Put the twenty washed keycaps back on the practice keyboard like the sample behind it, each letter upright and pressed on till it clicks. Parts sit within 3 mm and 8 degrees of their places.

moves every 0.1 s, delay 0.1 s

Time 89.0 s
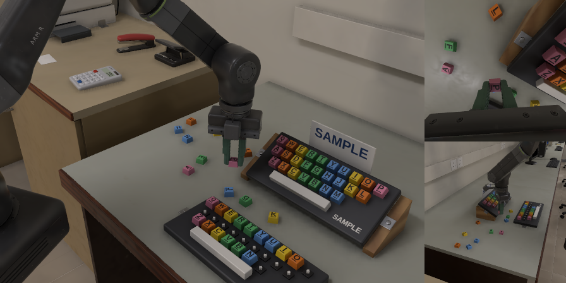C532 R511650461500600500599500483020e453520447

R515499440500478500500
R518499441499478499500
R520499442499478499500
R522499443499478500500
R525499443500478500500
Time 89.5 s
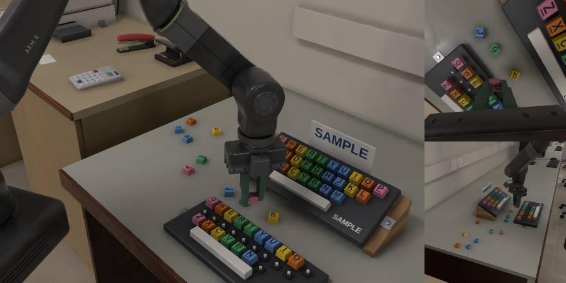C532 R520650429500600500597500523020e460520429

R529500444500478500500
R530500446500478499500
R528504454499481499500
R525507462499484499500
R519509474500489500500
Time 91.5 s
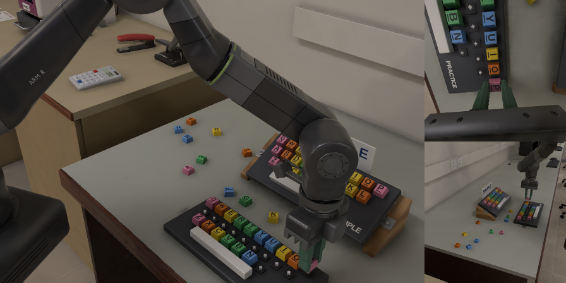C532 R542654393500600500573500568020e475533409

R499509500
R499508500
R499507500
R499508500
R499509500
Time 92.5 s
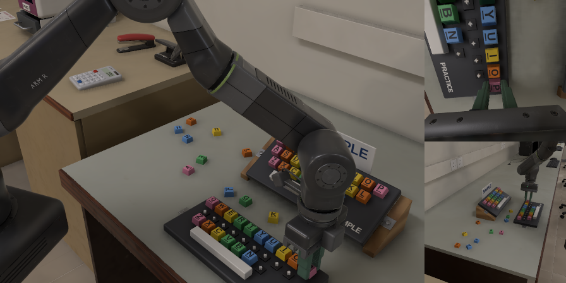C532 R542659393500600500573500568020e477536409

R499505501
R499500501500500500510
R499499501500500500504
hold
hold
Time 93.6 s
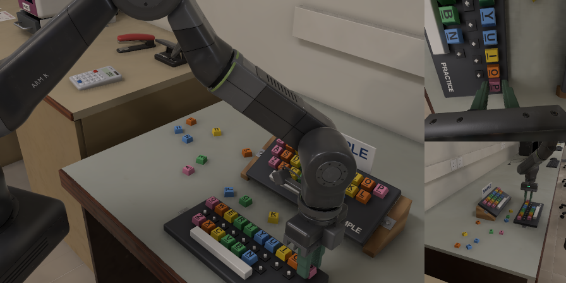C532 R542657393500600500573500568024e476535409

R492484514500510500500
R487490525500518500500
R482494535500526500500
R477498544500533500500
R475499550500537500500
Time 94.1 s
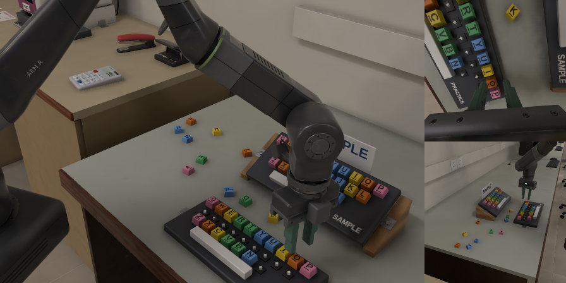C532 R536651403500600500588500547030e470528415

R474499552500539500500
R473500552500539500500
R473499552500539500500
R473499552500539500500
R474499552501539500500
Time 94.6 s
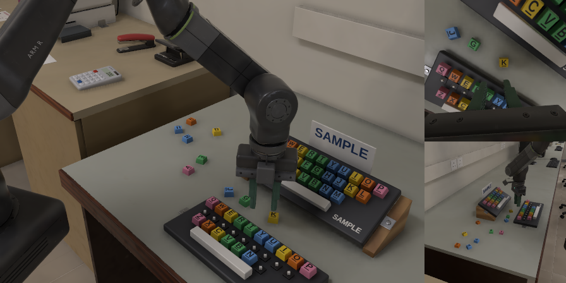C532 R523651430500600500598500478030e462522430

R473500551501540500500
R473500551501540500500
R473499552500539500500
R473499551500539500500
R474499551501539500500
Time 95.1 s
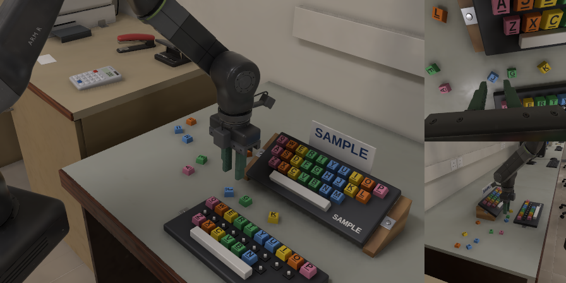C532 R508651458501600500559499419030e453519446

R474499551501539500500
R474499552501540500500
R473499552501540500500
R473500551501539500500
R473501551501539500500
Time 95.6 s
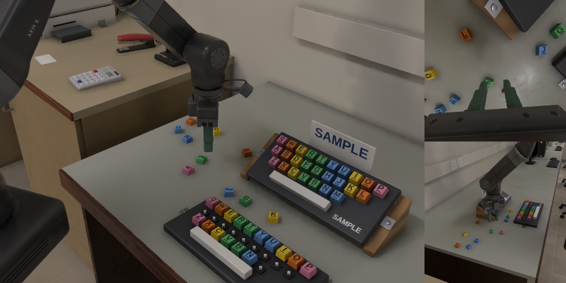C532 R494651486501600500490500401030e443519460

R474503550501539500500
R477510544500534501500
R481515536500528500500
R486514525501520500500
R491509515501512500500
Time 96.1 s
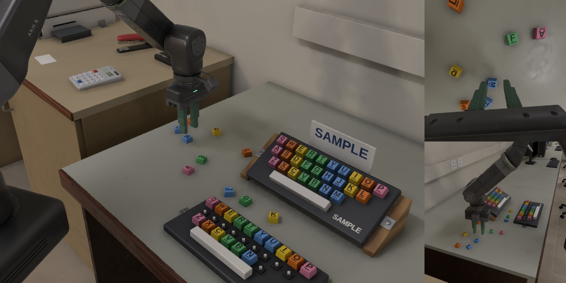C532 R482655510500600499432499426030e435525474

R496504506501506500500
hold
hold
hold
hold
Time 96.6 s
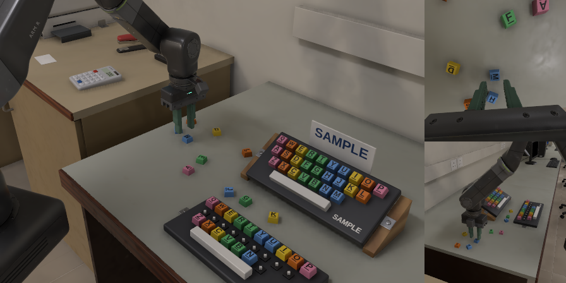C532 R479658515500600500424500435030e434527477

hold
R500500499
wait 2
R499499499
hold
R499500499
R499506500
R499513500
R499514500
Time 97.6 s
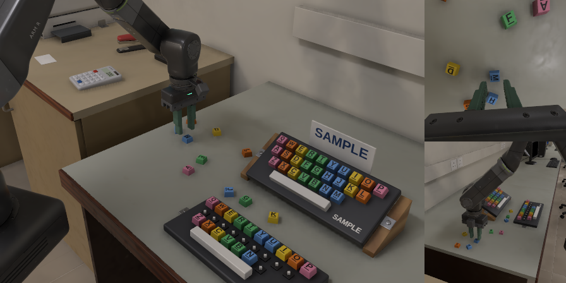C532 R480659514500600500424500435030e435528477

R499510499
R499506499
R499504499
hold
hold
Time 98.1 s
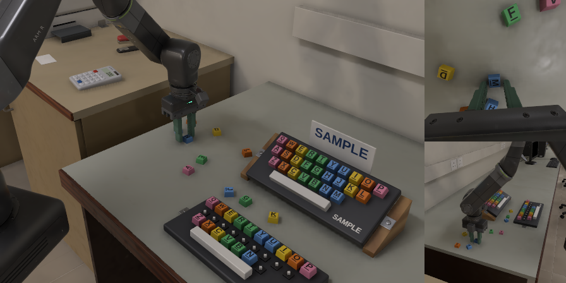C532 R479664514500600500424500435030e436531480

R499499500500501500470
hold
R499499499500500500500
hold
hold
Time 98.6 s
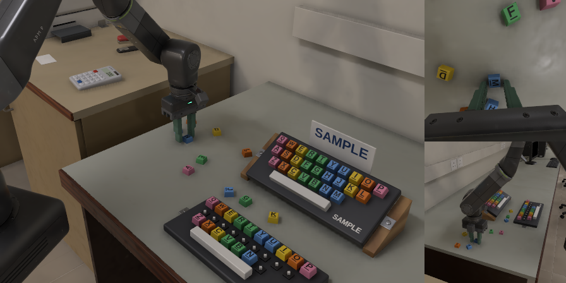C532 R479664515500600500424500435029e436531480

hold
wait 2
R500493500
R500486499500499500500
R501479493500495500500
R503475485500490500500
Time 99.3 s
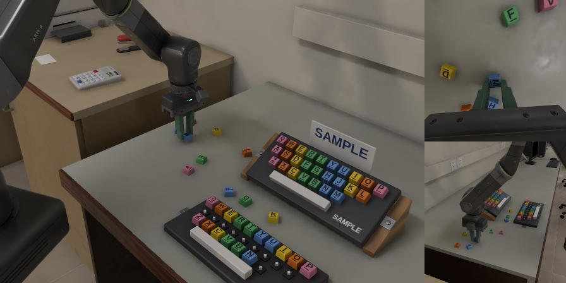C532 R480662514500600500424500435020e435530479

R508474474500482500500
R512477465500474500500
R515485456500467500500
R516492450500463500500
R516497448499461500500
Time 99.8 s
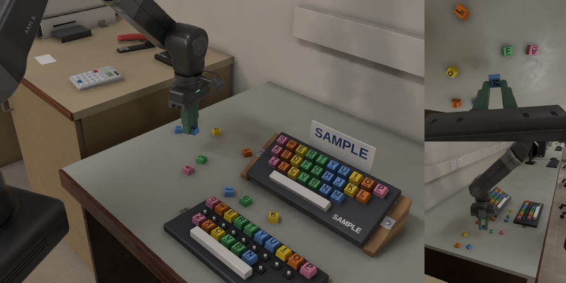C532 R485650500500600501455501411020e436520467

R517499448499461499500
R517500448500461499500
R517499448500461500500
R516499448499460500500
R516499448499460500500
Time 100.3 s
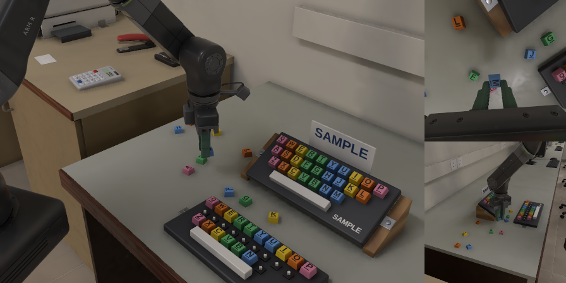C532 R495650472500600501524501403020e444516453

R516499448500461499500
R517499448500461499500
R517499448499461500500
R516499448499461500500
R516500448500460499500
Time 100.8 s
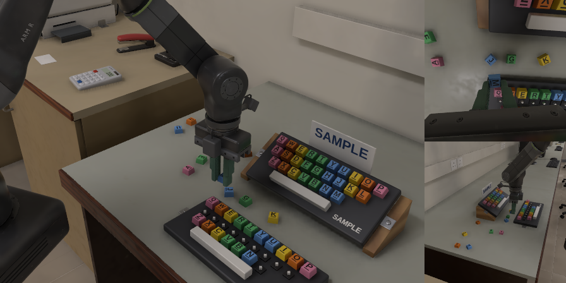C532 R504650444500600500583501444020e452515438

R517500448500460499500
R517499448499461500500
R516499448499461500500
R516499449500460499500
R516500450500461499500
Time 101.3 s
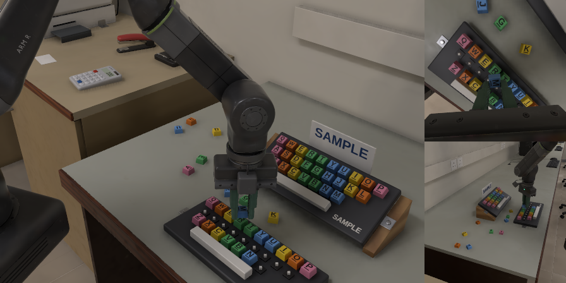C532 R515650413500600500598500520020e460518419

R515504455499466500500
R512508463499472500500
R508509475500480499500
R504508485500487499500
R502504493
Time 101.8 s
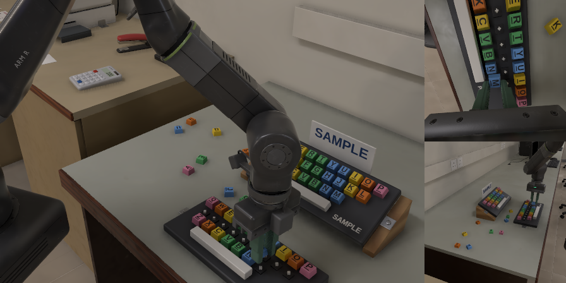C532 R521653395500600500577500564020e465522410

hold
hold
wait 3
R499500501
R499500502
hold
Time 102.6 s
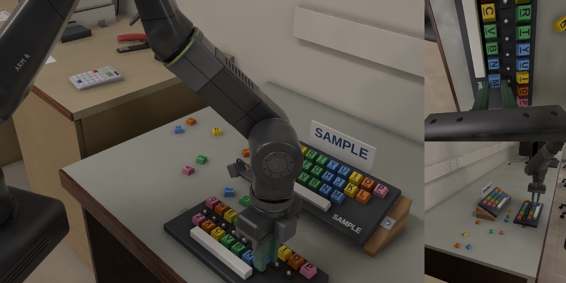C532 R522654393500600500574500568020e466523409

hold
R499499500
hold
R499503499
R500507499500499500500
R500509500
R499508500500500500500
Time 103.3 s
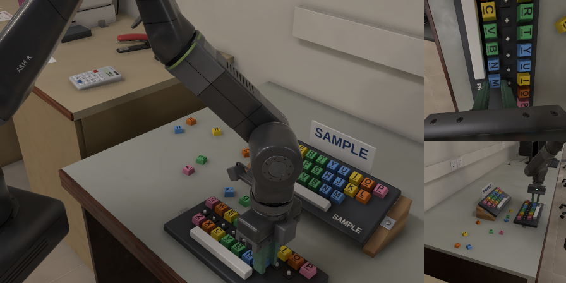C532 R522656393500600500573500568020e467524409

R499508500
R499508500
R499508500
R499510500
R499511500
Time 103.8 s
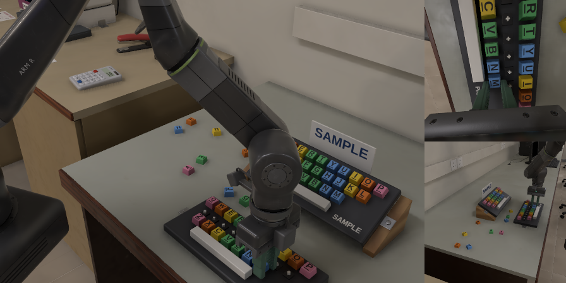C532 R522659393500600500573500568020e469526409

hold
hold
R499505500
R499500500500500500510
R499499500500500500504
hold
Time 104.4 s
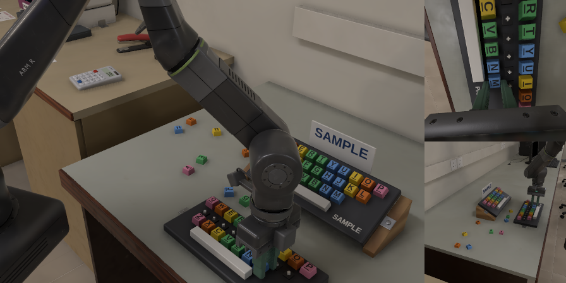C532 R522659393500600501573500568020e469526409

hold
hold
hold
R499498500
R499491500
R499483501500500500506
